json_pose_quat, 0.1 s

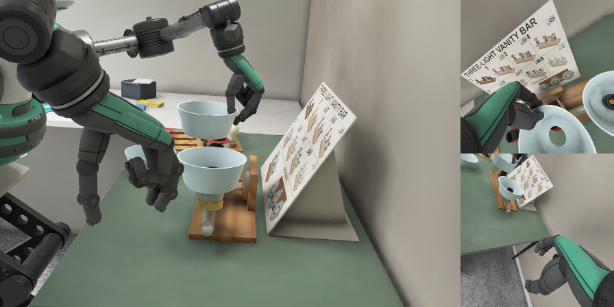R 424 -441 232, 1 -1 -100, 74 67 0, 62, tips 14 8 124, 23 85 125, 6 85 126, -10 40 66, -22 39 60. L 540 115 204, -30 -5 -95, -94 -15 31, 0, tips 16 -40 124, 24 -50 125, 7 -50 125, -10 -42 56, -22 -42 51. Base. Camera 534 -945 457, 0 95 -30, 100 2 6
{"right": {"position": [0.424, -0.441, 0.232], "rotation": [0.005, 0.405, 0.914, -0.004], "gripper": 0.062, "thumb": [0.014, 0.008, 0.124], "index": [0.023, 0.085, 0.125], "middle": [0.006, 0.085, 0.126], "ring": [-0.010, 0.040, 0.066], "little": [-0.022, 0.039, 0.060]}, "left": {"position": [0.540, 0.115, 0.204], "rotation": [0.118, 0.753, -0.639, -0.101], "gripper": 0.000, "thumb": [0.016, -0.040, 0.124], "index": [0.024, -0.050, 0.125], "middle": [0.007, -0.050, 0.125], "ring": [-0.010, -0.042, 0.056], "little": [-0.022, -0.042, 0.051]}, "base": [0.000, 0.000, 0.000]}

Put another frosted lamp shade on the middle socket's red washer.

{"right": {"thumb": [0.015, 0.008, 0.124], "ring": [-0.010, 0.041, 0.065], "little": [-0.021, 0.039, 0.060]}, "left": {"position": [0.561, 0.127, 0.201], "thumb": [0.021, -0.077, 0.102], "index": [0.017, -0.030, 0.114], "middle": [0.004, -0.032, 0.113], "little": [-0.021, -0.041, 0.051]}}
